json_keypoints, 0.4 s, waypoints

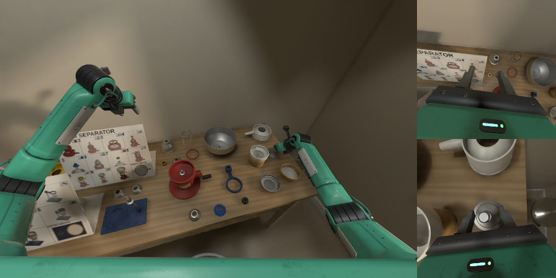R 749 -411 44, 47 22 -85, 40 -92 -1, 56. L 654 338 389, 50 7 -86, 15 -99 1, 56. Base. Camera 137 0 760, 70 0 -72, 1 -100 0
{"right": {"points": [691.9, -437.1, 145.9, 733.5, -376.4, 43.8, 764.2, -446.1, 43.3]}, "left": {"points": [593.7, 329.5, 492.6, 659.5, 300.9, 389.3, 647.8, 375.5, 388.8]}, "base": [0.0, 0.0, 0.000]}

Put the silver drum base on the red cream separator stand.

{"right": {"points": [691.8, -437.9, 145.8, 742.8, -398.4, 43.5, 754.9, -426.2, 43.4]}, "left": {"points": [594.3, 329.1, 492.2, 660.1, 300.5, 388.9, 648.4, 375.1, 388.4]}, "base": [0.1, -0.2, 0.000]}
